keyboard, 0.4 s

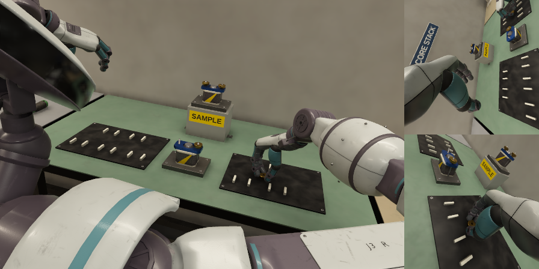R 247 526 824, 0 100 1, -50 -1 87, 16, tips 21 39 153, 33 74 155, 9 77 154. L -333 268 954, -9 82 56, -92 15 -36, 68, tips 22 -14 154, 30 -102 155, 6 -102 155. Base. Camera 1412, 4 44 90, 100 -9 0

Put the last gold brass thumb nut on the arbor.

R> a21 r34 w4 q6 x15 thumb -1 -3 2 index 1 1 1 middle 0 1 0
